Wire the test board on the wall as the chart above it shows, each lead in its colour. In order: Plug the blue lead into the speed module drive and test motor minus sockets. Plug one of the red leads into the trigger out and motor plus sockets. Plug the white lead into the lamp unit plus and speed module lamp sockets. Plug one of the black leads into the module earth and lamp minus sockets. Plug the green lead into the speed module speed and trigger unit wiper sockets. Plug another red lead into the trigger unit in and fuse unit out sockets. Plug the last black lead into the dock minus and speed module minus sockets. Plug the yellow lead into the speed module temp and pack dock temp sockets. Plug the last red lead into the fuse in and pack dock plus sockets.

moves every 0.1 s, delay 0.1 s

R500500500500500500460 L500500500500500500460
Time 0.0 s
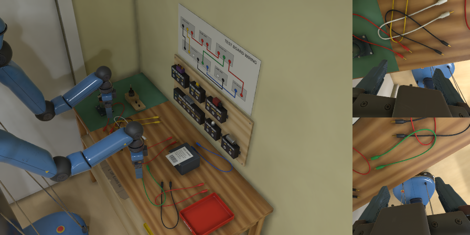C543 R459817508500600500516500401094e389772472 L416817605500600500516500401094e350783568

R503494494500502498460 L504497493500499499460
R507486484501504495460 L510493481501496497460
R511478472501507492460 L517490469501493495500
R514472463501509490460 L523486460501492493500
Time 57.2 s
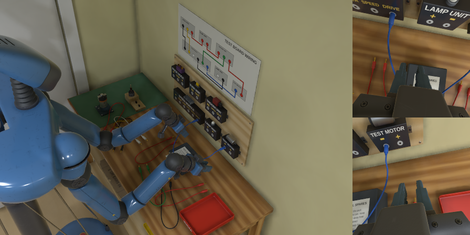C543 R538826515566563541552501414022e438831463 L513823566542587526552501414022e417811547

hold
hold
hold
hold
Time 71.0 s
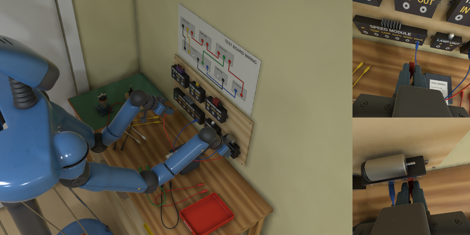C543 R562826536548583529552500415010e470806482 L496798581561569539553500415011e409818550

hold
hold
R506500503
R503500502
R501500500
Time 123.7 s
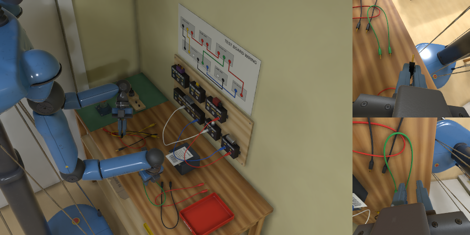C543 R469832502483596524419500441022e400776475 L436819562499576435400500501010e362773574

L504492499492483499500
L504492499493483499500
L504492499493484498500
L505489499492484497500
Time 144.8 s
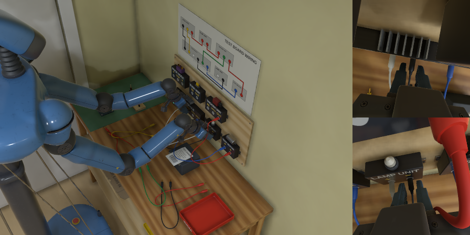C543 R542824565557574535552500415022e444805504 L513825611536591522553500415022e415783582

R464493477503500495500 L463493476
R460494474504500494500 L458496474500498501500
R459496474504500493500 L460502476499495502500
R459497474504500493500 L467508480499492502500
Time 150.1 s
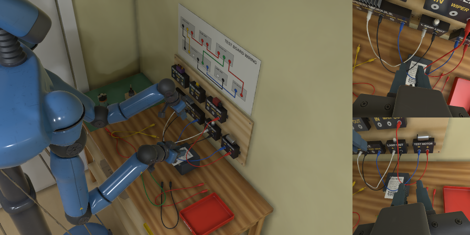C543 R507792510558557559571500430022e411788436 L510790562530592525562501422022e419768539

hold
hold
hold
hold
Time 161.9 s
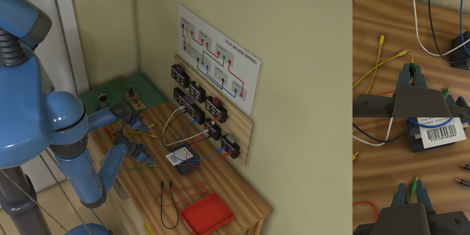C543 R470847546550582528549500413022e421787452 L464830583549582530552500415011e363788532

R500500500500505500500
hold
hold
R501502499499505503500
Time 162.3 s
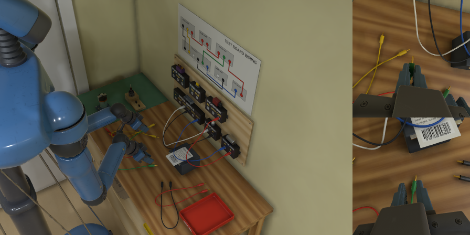C543 R470847546552582524543500410022e421787455 L464830583549582530553500415011e363788532

R501505499498511505500
R501506500498515506500
R501507500497516507500
R502508499498516508500
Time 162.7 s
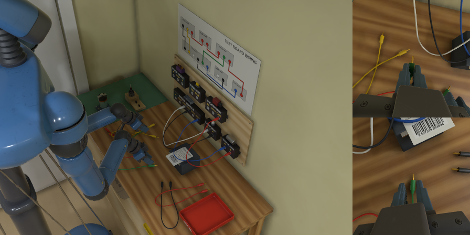C543 R470848546550585516529500404022e423786460 L464830583549582530553500415011e363788532

R501509499499515508500
R500512499499510505500
R500514500499505502500
R500514500500502501500
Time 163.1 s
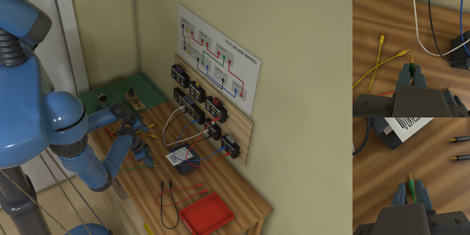C543 R471854546542590503508500400022e425783468 L464830583549582530553500415011e363788532

R500511500
R500507499
hold
hold
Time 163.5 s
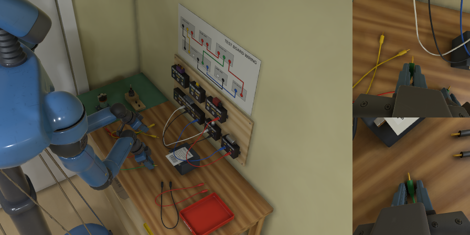C543 R471858546542591503507500400022e426783470 L464830583549582530553500415011e363788532

R500500500500500500478
hold
hold
hold
hold
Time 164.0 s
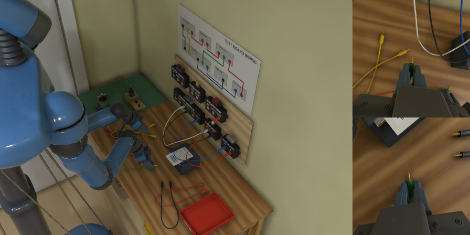C543 R471858546542591503507500400011e426783470 L464830583549582530553500415011e363788532

hold
R500494501 L500492500
R500482501500500499500 L500479501
R501468500500500498500 L501465503
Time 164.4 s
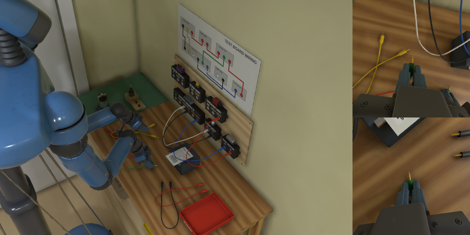C543 R471857546542591503507500400010e426783469 L464829583549582530553500415011e363788532

R501457499500500497500 L502454506
R501452499500500496500 L506455514
R500451500500500496500 L510466527
R501451501500500497500 L511479531
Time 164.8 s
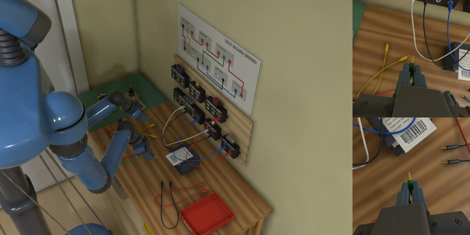C543 R471839546546589504507500400010e425784466 L465812587549582530553500415011e368788535

R501451501500500497500 L508491524
R503451501500500497500 L504498513
R506451501500499497500 L501499504
R515454502500496498500
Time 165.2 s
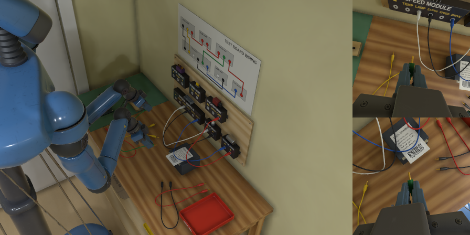C543 R472818546550587504508500400010e424784467 L469806597549582530553499415011e376787540

R527461504499492500500
R538470506499488502500
R546479508499486503500
R550484508499485503500
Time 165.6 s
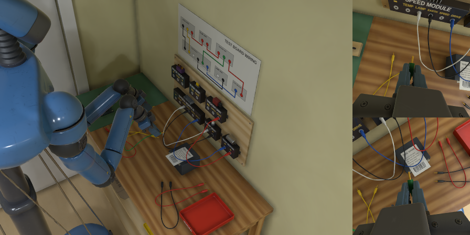C543 R482801547549587509519500402010e429781473 L468806597549582530553500415011e376787540

R550486508499484503500
R549487509499484503500
R547489510499486503500
R545491513499490502500
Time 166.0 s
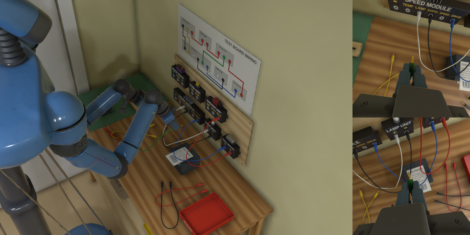C543 R504795551541590518542500409010e442776479 L469806597549582530553500415011e376787540

R542494517500494501500
R539496520500496500500
R537498522
R533499520
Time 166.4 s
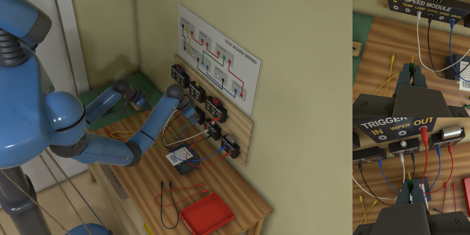C543 R522792556536591522551500414010e455766486 L469806597549582530553500415011e376787540

R526499517
R516499511
R506499505
hold
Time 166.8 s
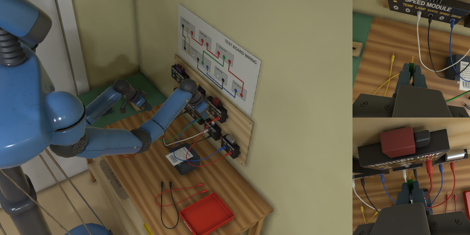C543 R536792564536591522552500415010e464756492 L469806597549582530553500415011e376787540

hold
hold
hold
R502501502
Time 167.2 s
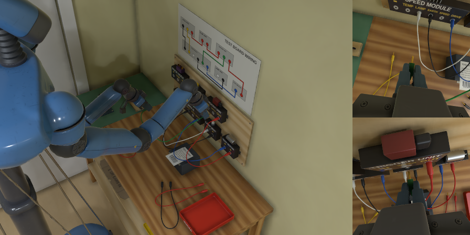C543 R536791565536590522552500415010e464755493 L469806597549582530553500415011e376787540

R505502504
R506502504
R505501504500500501500
R505499504
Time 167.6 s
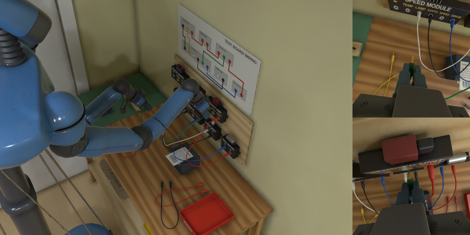C543 R538792566536591522552500415010e465753494 L469806597549582530553500415011e376787540

R505499503500500500500
R507499504
R509499505
hold
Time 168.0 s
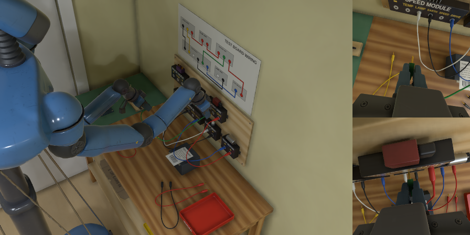C543 R538793567534591521552500415010e466750495 L468806596549582530553500415011e376787540

hold
hold
R504499502
R500499499
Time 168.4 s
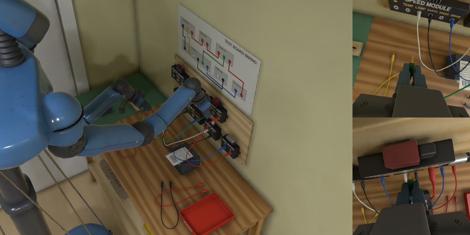C543 R538793567534592521552500415010e467749495 L468806596549582530553500415011e376787540

R495500497
R491500495
R492499496
hold
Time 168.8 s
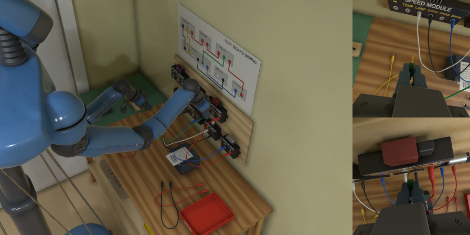C543 R537793566536591522552500415010e465754493 L469806597549582530553500415011e376787540

hold
hold
hold
hold
